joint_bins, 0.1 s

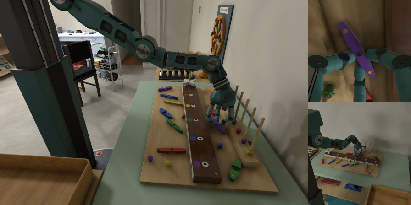R joints 4 51 35 -30 -55 -136, 677 -95 39, -1 -5 -100, -78 63 -3, 18, tips 0 -16 152, 18 10 153, -14 8 152. Torso joints 676. Base. Camera 476 -694 476, -10 85 -51, 99 11 -1

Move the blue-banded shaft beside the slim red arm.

128 127 135 130 123 125 7 128 128 128 128 128 128 128 128 128 128 128 128 128
